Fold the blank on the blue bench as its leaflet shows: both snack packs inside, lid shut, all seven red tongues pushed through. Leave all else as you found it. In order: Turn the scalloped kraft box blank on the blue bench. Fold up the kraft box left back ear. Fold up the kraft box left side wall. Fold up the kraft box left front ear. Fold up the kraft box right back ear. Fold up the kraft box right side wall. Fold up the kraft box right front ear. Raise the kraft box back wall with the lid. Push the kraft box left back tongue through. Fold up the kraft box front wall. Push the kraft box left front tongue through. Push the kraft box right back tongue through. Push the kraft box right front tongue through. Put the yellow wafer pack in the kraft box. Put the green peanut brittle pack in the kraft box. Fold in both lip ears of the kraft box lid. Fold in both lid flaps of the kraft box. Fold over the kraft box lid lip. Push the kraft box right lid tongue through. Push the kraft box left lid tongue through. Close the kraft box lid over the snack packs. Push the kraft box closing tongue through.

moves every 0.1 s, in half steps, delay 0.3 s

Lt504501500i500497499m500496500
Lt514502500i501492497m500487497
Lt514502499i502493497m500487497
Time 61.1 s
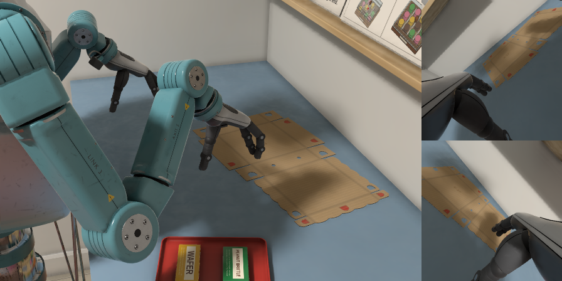C529 R510639483500600500589500546096t515488623i521606624m504606625e466631416 L455639548500600500411500454096t515512623i521394624m504394625e379638537

Lt514501499i502494497m500489497
Lt513501499i502494497m500494499
Lt511500498i501493496
Lt513500498
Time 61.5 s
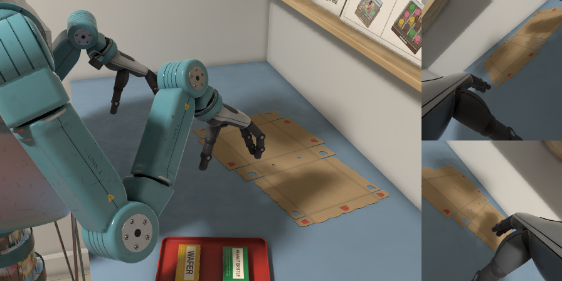C529 R510639483500600500589500546096t515488623i521606624m504606625e466631416 L455639548500600500411500454096t528514623i522389622m504381623e379638537

Lt513500497i500493497
Lt512500497
Lt512499496i501494496
Lt511499496i501492495
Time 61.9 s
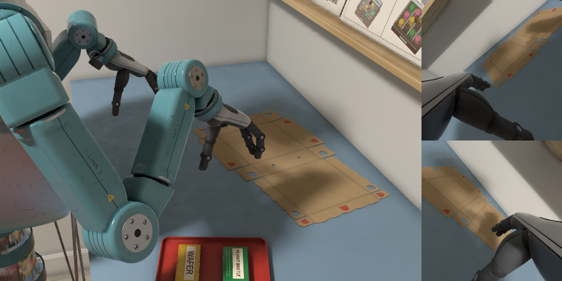C529 R510639483500600500589500546096t515488623i521606624m504606625e466631416 L455639548500600500411500454096t544514620i524386621m504377622e379638537

Lt511499496i501490494
Lt509499497i501490493
Lt510499496
Rt514498500i501509496m500512498 Lt512498494i501494495
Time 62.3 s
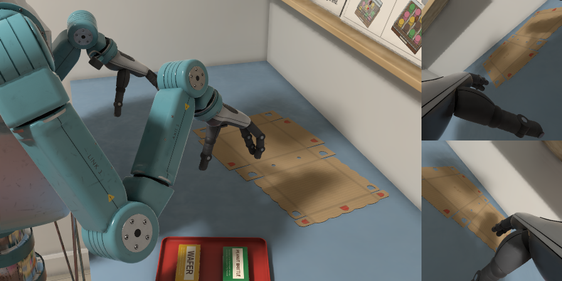C529 R510639483500600500589500546096t515488623i521606624m504606625e466631416 L455639548500600500411500454096t559513615i524376615m504377622e379638537

Ri502507497m500513497 Lt512498493i500495495
Rt514499499i502507497m500512497 Lt512497493i500495495
Rt514499498i502507497m500508498 Lt510498493i500495495
Lt508498494
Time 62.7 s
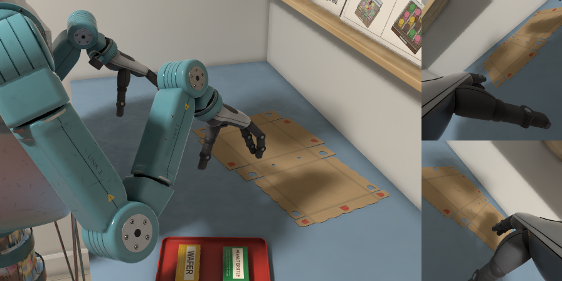C529 R510639483500600500589500546096t522487623i522609623m504613625e466631416 L455639548500600500411500454096t573511609i525368609m504377622e379638537

Rt510500498i501506496 Lt509498494i501495495
Rt511500498i500506497 Li501495495
Rt511500498i500507496 Lt506498495i501495495
Rt511501497i501510493 Lt509497492
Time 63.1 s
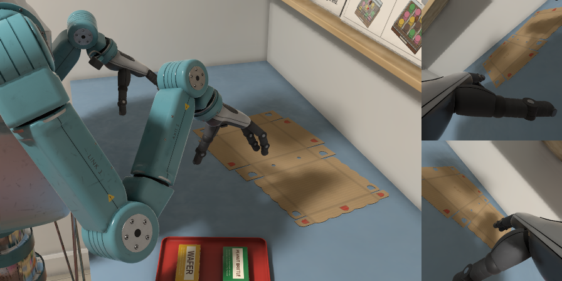C529 R510639483500600500589500546096t539486621i524616620m504623622e466631416 L455639548500600500411500454096t585509601i525365606m504377622e379638537

Rt513501496 Lt508497492
Rt512501496i501506496 Lt507497493i500499499
Rt510501496i501506496 Lt507496493
Rt512502495i500506496
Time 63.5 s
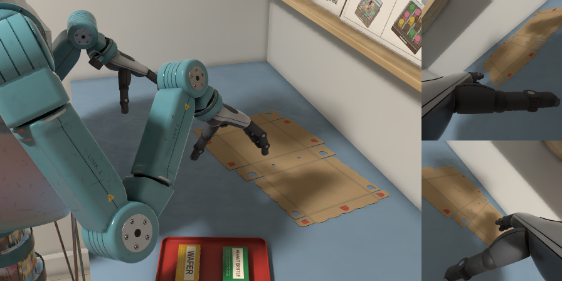C529 R510639483500600500589500546096t552487618i524625614m504624622e466631416 L455639548500600500411500454096t596506593i526361602m504377622e379638537

Rt511502495i500506495 Lt506497493
Rt510501495i500505495 Lt507496490 B497504497
Rt511502494i501505495 Lt507496490 B491513488
Rt512502493i501505495 Lt507495489 B483525478
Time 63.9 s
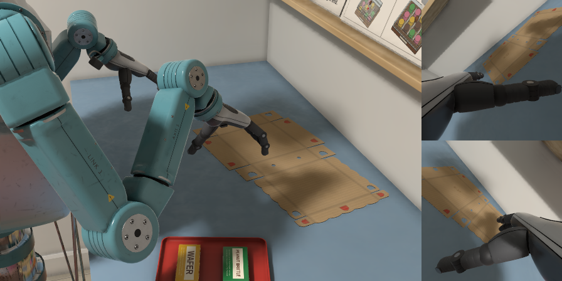C529 R510639483500600500589500546096t568488612i525631610m504624622e466631416 L455639548500600500411500454096t604501584i526360601m504377622e379638537

Rt512503492i501505495 Lt506495489 B475536469
Rt511503492i500505495 Lt506495489 B470543463
Rt511503491i500505495 Lt505495489 B469546461
Rt510504491i500505495 Lt504495490 B470544462
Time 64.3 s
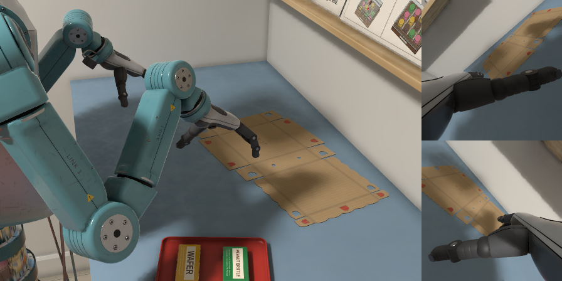C529 R503639481500600500591500542096t582491604i525633608m504624622e458631416 L451639549500600500409500458096t612496571i526360601m504377622e376638541

Rt510504491i501505495 Lt504495489 B474538466
Rt508504491i501505495 Lt503496491 B480529474
Rt507503493 Lt503496492 B488518485
Rt506503493i500502498 Lt502495491
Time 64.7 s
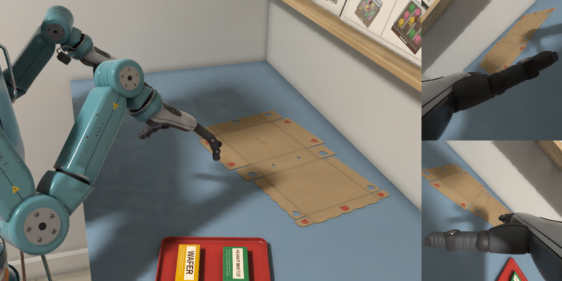C529 R482638480500600500595500531096t595495593i525636605m504624622e430631421 L439639554500600500405500469096t619489558i526360601m504377622e364638554

Rt505503494 Lt502495491
Rt506504492i500499501
Rt506504492
Rt505503492i500499501
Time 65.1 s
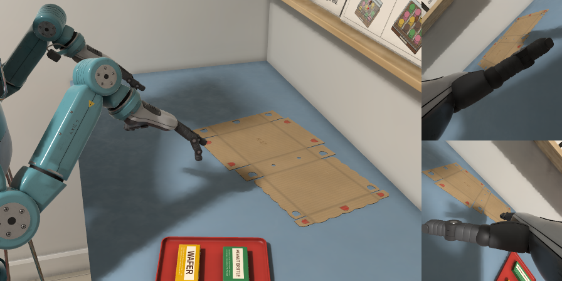C529 R476638481500600500596500527096t605499583i526640601m504624622e418631424 L435639556500600500404500473096t622484546i526360601m504377622e359638561

Rt505503491i500499501
Rt506504489
Rt506505489
Rt505505489
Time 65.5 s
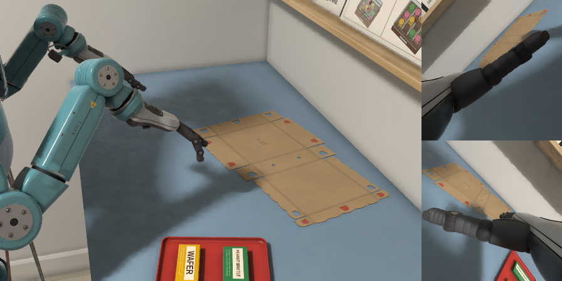C529 R476639481500600500596500527096t611504573i526639602m504624622e419631424 L436639556500600500404500473096t623481541i526360601m504377622e359638560

Rt504506489
Rt504506488
R528512495500498497500t503505490 L525510508500502497500e511496527
R567530489502496494500t502505491 L561522518501506496500e526492543
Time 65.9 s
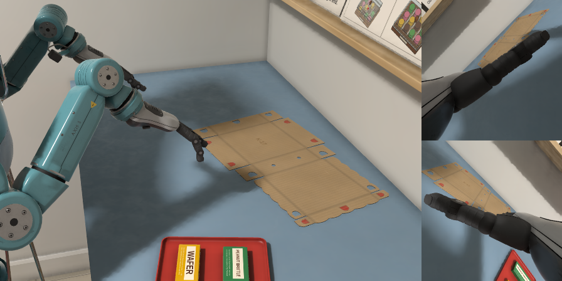C529 R476639481500600500596500527096t618510559i526639603m504624622e419631424 L436639556500600500404500473096t623481541i526360601m504377622e359638560

R592542484503494490500t502505492 L583530526501508493500e536490535
R598544481505494488500 L589530525499508492500
R596542479505494488500 L587530527501508490500
R596542482505494488500 L587530527502508491500
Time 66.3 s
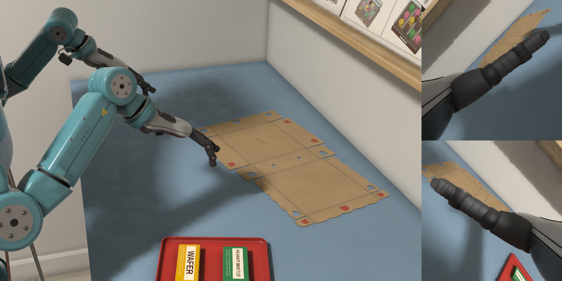C529 R485643479503600501596497529096t622517546i526639603m504624622e420631423 L444642559502600501403502476096t623481541i526360601m504377622e362637565

R596544482503494487500 L587532527502506491500
R596544482503494487500 L589532525501508490500
R596544482505494488500 L587532527501508490500
R596542482505496488500 L587530527501508490500e548478520
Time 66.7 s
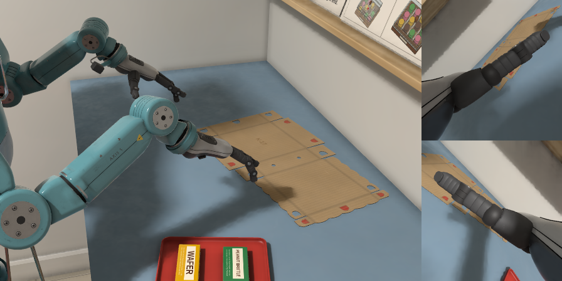C529 R506652476510599504594489533096t623519542i526639603m504624622e425628421 L463648564507600501402507481096t623481541i526360601m504377622e370635569

R568530487503498490500 L589530525501508490500e551470530
R529512493 L587532527502508491500e554468522
L587532527502508491500e559468508
L587530524501508490500e561464505
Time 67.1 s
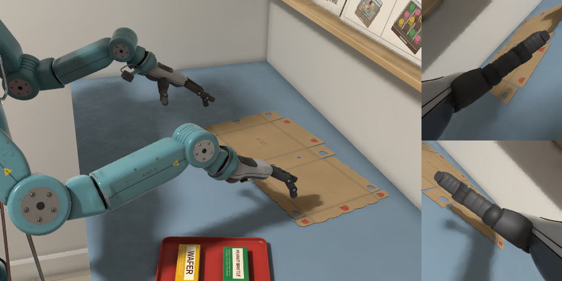C529 R526661472517598507592482536096t623519542i526639603m504624622e433623423 L482655570513599501402513486096t623481541i526360601m504377622e381631572

L562520516e543470508
L526508509501502496500
L504502501
hold
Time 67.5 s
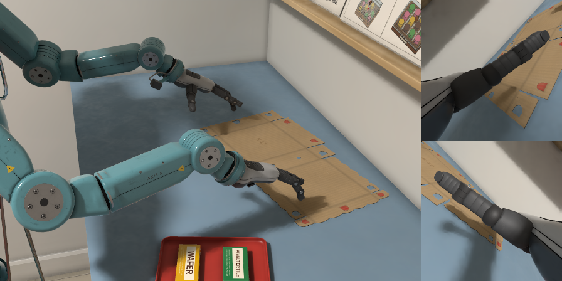C529 R528662472519598507591480536096t623519542i526639603m504624622e434622424 L500661576518598501402518492096t623481541i526360601m504377622e394623575

hold
hold
R496524499500498500500 L498522496
R493544496 L495542493498500499500
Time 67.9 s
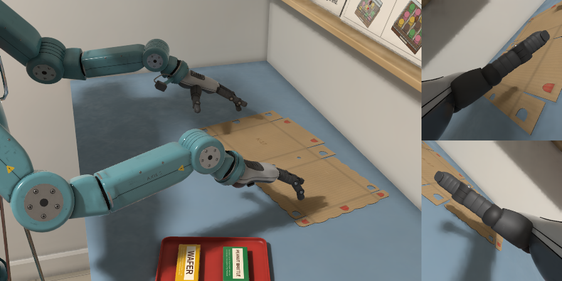C529 R528662472519598507591480536096t623519542i526639603m504624622e434622424 L501662577519598502402519492096t623481541i526360601m504377622e396622576

R494538498 L494538495
R496518499 L496520499
R496510499 L497510500
R497510497 L497510500
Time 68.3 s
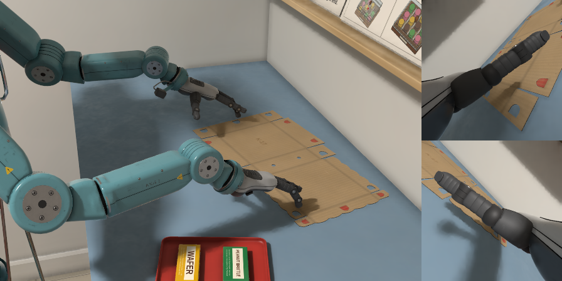C529 R527667472519598508591480537096t623519542i526639603m504624622e433623424 L501667576520598501402520492096t623481541i526360601m504377622e396623575

R498510499 L497510500
R498508499 L497510500
R498506499
Lm500500499
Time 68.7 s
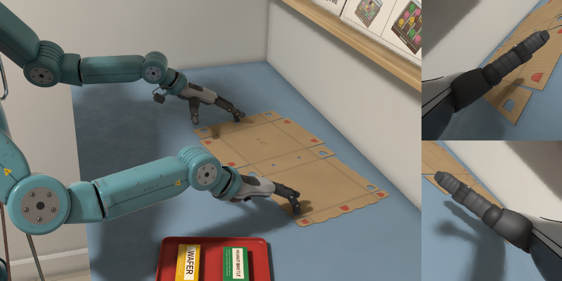C529 R526670471519598508591480537096t623519542i526639603m504624622e432624424 L500670576520598501402520492096t623481541i526360601m504377622e395623575

R500502500499500502500m500498500
Rm500497501 Lm500501500
Rm500496501 Lm500502501
R501504498 L497502497m501503502
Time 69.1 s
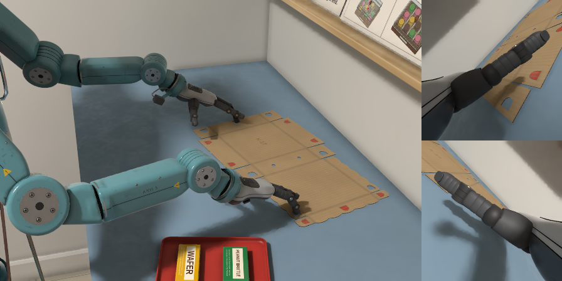C529 R526671471519598508591480537096t623519542i526639603m504625621e432624424 L500670576520598501402520492096t623481541i526360601m504376621e395624574

R504506501m501496502 L493506496
R507508501 L481508494m501503503
R508508499m500497503 L467506490502502501500m500504503
R510508501m499498503 L452506486m500507503
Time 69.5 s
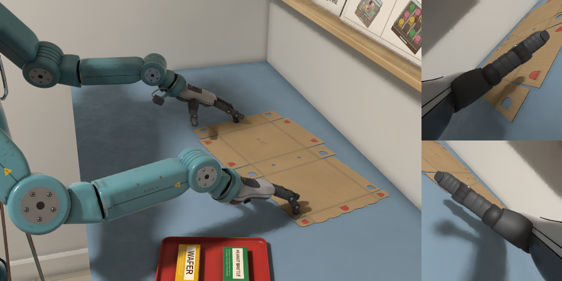C529 R526671471519598507591480537096t623519542i526639603m504623621e432624424 L499671575520598501402520492096t623481541i526360601m504376621e394624574

R512508502m498498502 L439506480m500509503
R512508505 L428506473499502502500m500508502
R513508506m498497501 L419506468500504503500
R515506510m498497500 L413508463499506504500m500505501
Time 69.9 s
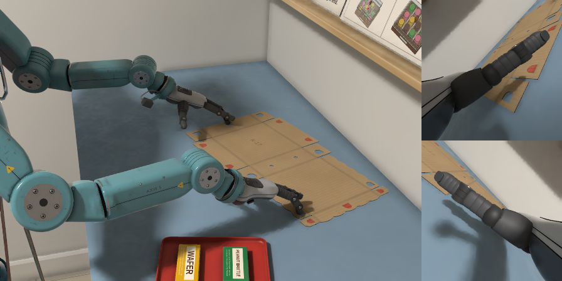C529 R528671472520598508590479537096t623519542i526639603m505624623e433623425 L492671573521598502403521493096t623481541i526360601m504376622e388627575

R514506514499498504500m499499499 L408508456499508504500m500504500
R514506520m501499499 L405506451499508504500m500502500
R515506523500498503500m504499499 L403506447499510504500m501502501
R512504529500496503500m506498501 L403506444500512503500m501501502
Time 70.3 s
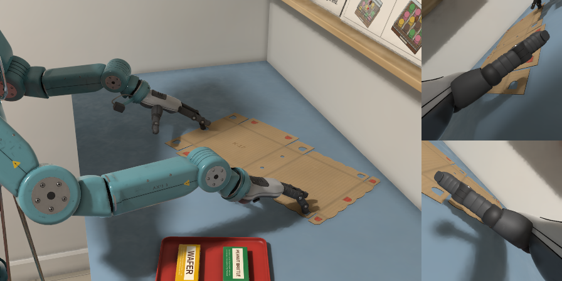C529 R531671473520598508590479537096t623519542i526639603m502623622e436622427 L477671567522598501403522496096t623481541i526360601m504378622e372633574

R511504533500494503500m507497502 L406504441500514503500m502503503
R507504538499494502500m506496504 L410504439500514503500m502505504
R503504542499494502500m502494505 L415504436499516504500m502506504
R501504545500494503500m498494505 L421504436499520504500m501507504
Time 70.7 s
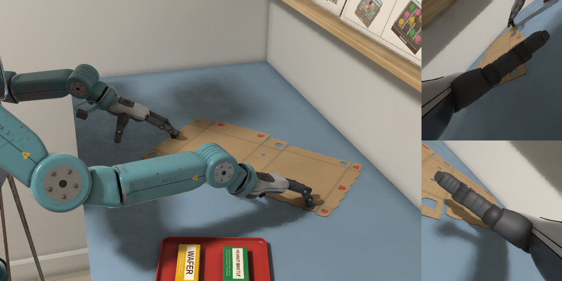C529 R534671478519598508590479539096t623519542i526639603m505625620e439619432 L455671554522598500402522503096t623481541i526360601m504375621e353635573

R498506548499492504500m494492505 L428506436500522503500m501508503
R494508550497492503500m492492503 L435506440500520503500m500508502
R489508551499492504500m494495501 L443506441499520504500m500505500
R486510548499490504500m499500498 L450508445500522506500m500503499
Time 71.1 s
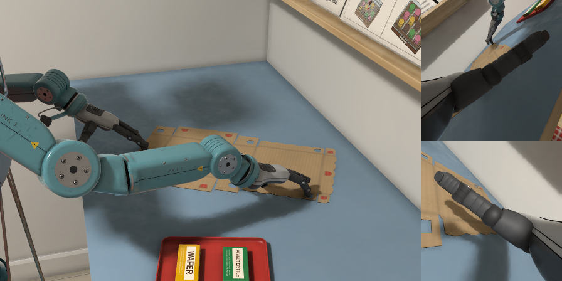C529 R535671487519598509588479542096t623519542i526639603m506624623e442616438 L438671541522598497404522515096t623481541i526360601m505376623e338633571

R484510547499490504500m506504497 L457506448500520506500
R484506544499492504500m511503496 L466504453500518503500m501503501
R484504541499494504500m511500498 L471504457500518503500m502503502
R485502537499494502500m510495501 L477504462500516503500m503503503
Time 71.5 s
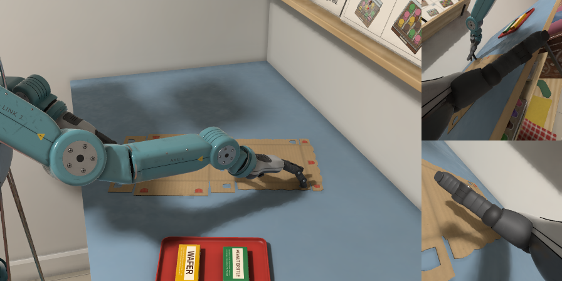C529 R533671497519598510585479548096t623519542i526639603m498624621e443615444 L427671529520598494407521529096t623481541i526360601m503376621e330631570

R485500530499494502500m506491505 L483504470500512503500m503505505
R489502522m500494506 L488504477500508503500m503506505
R493504515m493494506 L490506484500506503500m502507505
R495504509499498502500m490494505 L495504490m501508503
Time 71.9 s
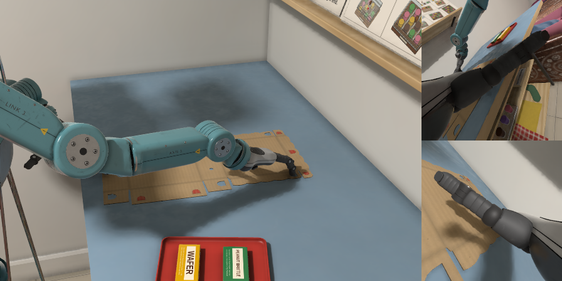C529 R530671505518598510583480551096t623519542i526639603m510626619e443614448 L422671520520598492410521539096t623481541i526360601m504376621e328630570

R499502504m490493504 L500502494m500505501
R503494500m490493502 L503492497m499500498
R504480498m493496500 L504478498m499497496
R504454498500500503500m500503497 L513466506500498503500
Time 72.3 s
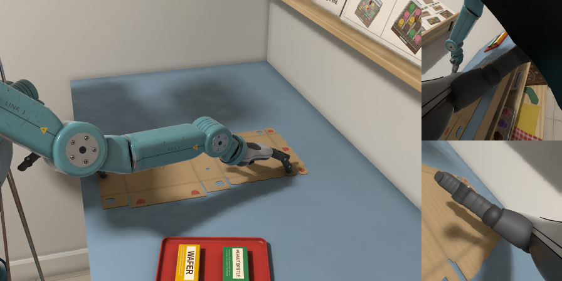C529 R529670508518598511582479553096t623519542i526639603m503623623e442614450 L420671517520598491412522542096t623481541i526360601m505377624e328630570

R503424500m507505496 L527464518500492500500m500499499
R500430500m507504498 L538466530500488500500m500501501
R500464500m505501500 L541466532500486500500
L533474526500488500500m500501501
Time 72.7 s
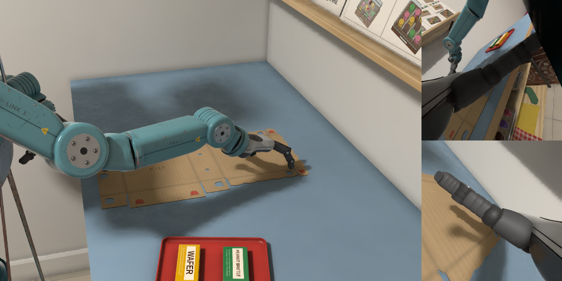C529 R529663508517598511582480553095t623519542i526639603m497621623e443614449 L422666518518598491411520541096t623481541i526360601m504375620e330631569

L515488513
R500500500
hold
hold
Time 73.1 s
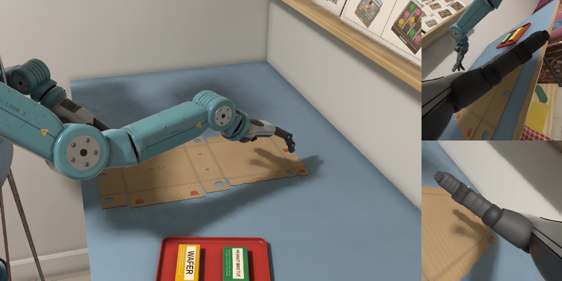C529 R529657508516598511583480553096t623519542i526639603m504623622e444614447 L430660524519598493408520533096t623481541i526360601m504376621e335633569

R487500502499498502500t496492515i498483513m500480503 L513500509500496503500t496508516i498513512m500520504
R473500504497494503500t480480544i495457523m500478504 L525500516501492508500t480519544i495542524m500525504
R468500504497492503500t454474563m500483502 L533498520501492508500t454523563i496543521m500524502
R469498505497492503500t427480561i498474509 L533498520501492508500t427515561i497534510m500513500
R466500506497492503500t411493540i500490502m500495500 L530500520501490508500t411501540i499519502m500511500
